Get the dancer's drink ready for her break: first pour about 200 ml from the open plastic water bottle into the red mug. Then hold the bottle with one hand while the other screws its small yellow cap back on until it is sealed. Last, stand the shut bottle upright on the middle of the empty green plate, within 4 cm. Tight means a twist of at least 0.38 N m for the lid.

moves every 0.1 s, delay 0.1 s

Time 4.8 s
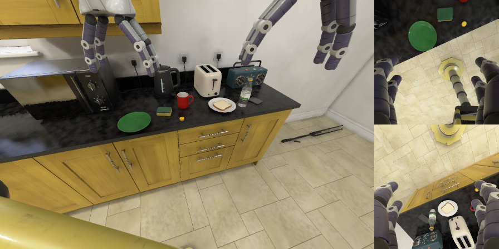C542 R575528359500600500401500517202t529383735i529616735m471616735r471384735e636468261 L439542383500600500599500483202t529617735i529383735m471383735r471617735e347491317

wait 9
Rt500501500i500499500m500499500r500501500 L499501500t500499500i500501500m500501500r500499500
R502503502500502502500t500512500i500488500m500488500r500512500 L496504499501499497500t500488500i500512500m500512500r500488500
R504505505500504504500 L491507499502497493500
R506508508499505506500t500510499i500490499m500490499r500510499 L486511498503496490500t500490500i500511500m500511500r500489500
R506510510499507507500t500506499i500490499m500490499r500510499 L483514498504495488500t500494500i500511500m500511500r500489500
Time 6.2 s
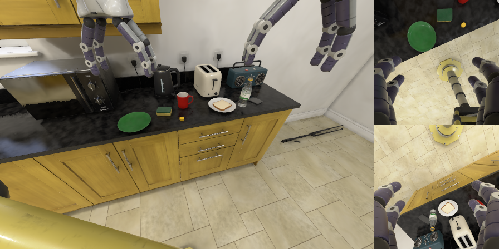C542 R576529360497600500402497520186t529394735i529606735m471606735r471394735e638469261 L438544383504600502599496485186t529606735i529394735m471394735r471606735e342493315

R508512511499508508500t500505500i500489500m500489500r500511500 L481517498504494485500t500495500i500511500m500511500r500489500
R510513512500509510500t500506500i500488500m500488500r500512500e524518503 L478519496505493483500t500494500i500511500m500511500r500489500
R510514513500509511500t500508500i500488500m500488500r500512500e530525505 L476521496505493482500t500493500i500511500m500511500r500489500
R511514512500509510500t500508500i500488500m500488500r500512500e528524504 L477521496505493482500t500492500i500511500m500511500r500489500
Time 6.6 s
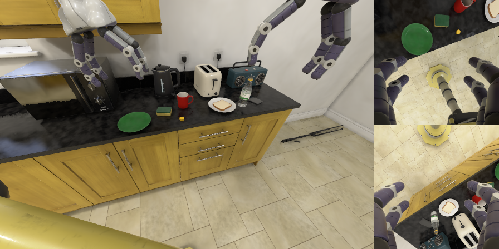C542 R579534365485599500406486532165t529402734i529592735m471592735r471408735e646475263 L431551382523597510597478493165t529598735i529407735m471407735r471593735e322506306

R511514513499509510500t500508500i500488500m500488500r500512500 L478521497504494482500t500492500i500511500m500511500r500489500
R510514512499509510500t500508500i500495500m500495500r500505500e525523502 L477521496504494483500t500491500i500511500m500511500r500489500
R510514512500509510500t500509500i500495500m500495500r500505500e527527502 L477521496505493483500t500491500i500511500m500511500r500489500
R511515512500510510500t500510500e526526500 L478522496505493482500t500491500i500511500m500511500r500489500
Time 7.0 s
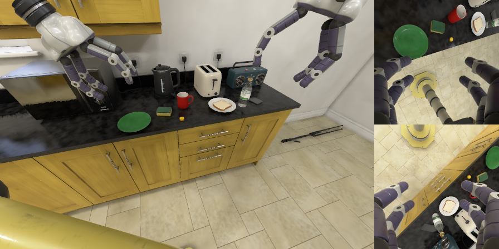C542 R582540370471596502415473545140t529413734i529579734m471579734r471421734e657485265 L423559381545587521589454500140t529587735i529421735m471421735r471579735e302529292

R510514512500510510500t500500501i500496500m500496500r500504500 L477522496505493482500t500491500i500512500m500512500r500488500
R509513512500509510500t500505501i500486500m500486500r500514500 L477522496505493483500t500491500i500512500m500512500r500488500
R510514512499509510500t500504500i500499500m500499500r500501500 L478522496505493483500t500490500i500512500m500512500r500488500
R511515512500510511500t500503499i500500501m500500501r500500501 L479523496505493483500t500491500i500512500m500512500r500488500
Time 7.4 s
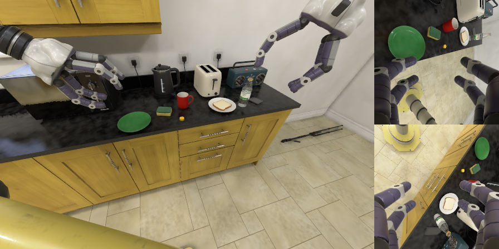C542 R586546376458591507427462556127t529420735i529572734m471572734r471428734e666495264 L414568380562571533575433504113t529575735i529436735m471436735r471564735e289555273

R510515512500509510500t500501499i500506500m500506500r500494500 L479523497505493483500t500489499i500512498m500512498r500488498
R510514511500509510500t500501500e523528496 L481522498504494483500t500488499i500512490m500512490r500488490e496551451
R510514512500510510500e523529495 L483522500503493483500t500488500i500512484m500512484r500488484e499545453
R511515512500509510500i500501500m500501500r500499500 L486521502503493483500t500488501i500512480m500512480r500488480e503542457
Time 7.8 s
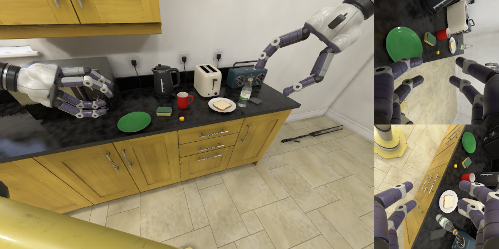C542 R590552381446583513442453567124t529424734i529574735m471574735r471426735e675505262 L406577380573551545555417506082t529560734i529453731m471453731r471547731e284581252

R510514511500509510500 L488520503502492483500t500488492i500504490m500504490r500496490
R509515512500510510500 L490520506501492483500t500488484i500503493m500503493r500497493
R509516512500510510500e518527492 L495519509499493483500t500489479i500501497m500501497
R510515512500509510500e519532492 L499517512498493483500t500492492i500503497m500503497r500497497
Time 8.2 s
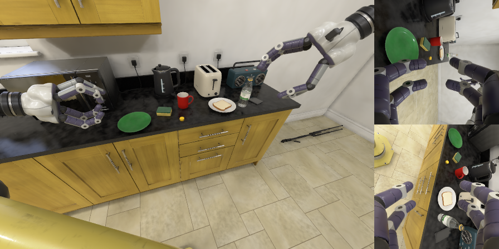C542 R593558387437575520460446574124t529425735i529575735m471575735r471425735e683515259 L401585382578531554531405508054t529543725i529463713m471463713r471537713e286597236

R510515511500509511500 L503516516496493483500t500496503i500508496m500508496r500492496
R509514511500509511500 L508513518494493484500t500501503i500499500m500499500r500501500
R509515511500510510500e516527489 L515511522492494485500t500500493i500498501m500498501r500502501
R510516512500510510500e516531489 L521507527491495486500i500496502m500496502r500504502
